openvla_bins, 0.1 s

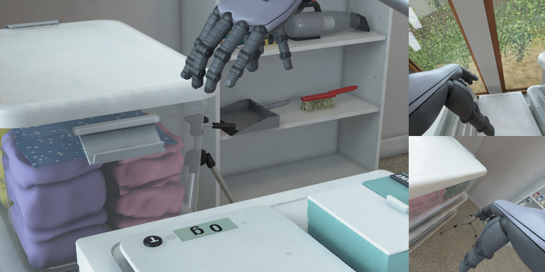R 128 -158 1370, 1 93 36, -59 -29 76, 96, tips 15 -12 123, 26 105 124, 5 106 125, -16 106 122, -40 102 103. L 26 -88 889, -25 85 47, 68 -19 71, 96, tips 15 12 123, 26 -105 124, 5 -106 125, -16 -106 122, -40 -102 103. Base. Camera 1333, -1 -93 -36

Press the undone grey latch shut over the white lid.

128 128 128 128 128 128 255 128 128 128 128 128 128 128 128 128 128 128 128 128 128 128 128 128 128 128 128 128 255 128 128 128 128 128 128 128 128 128 128 128 128 128 128 128 138 106 136
